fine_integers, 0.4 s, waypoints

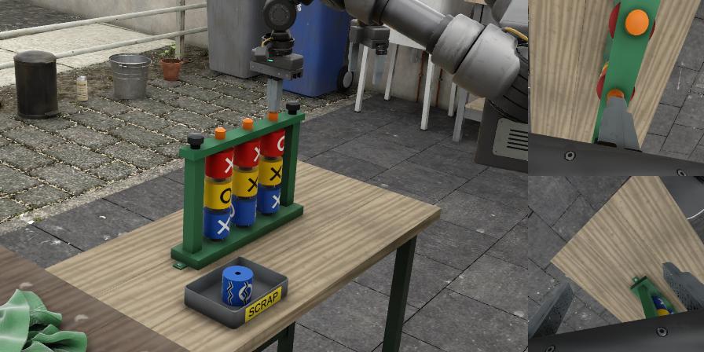R 445 -233 327, 0 0 -100, -70 72 0, 110. L 583 30 290, 0 -1 -100, 96 -29 0, 0. Base. Camera 56 1536 783, 31 -87 -38, -93 -36 6
44478,-23252,32727,11796,-29114,10,10973,58267,2972,28993,25136,18727,-25,0,0,0,0

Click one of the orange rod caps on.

44644,-23247,32630,11789,-29096,0,10973,58261,2948,27160,25218,18779,14,0,-16,1,0
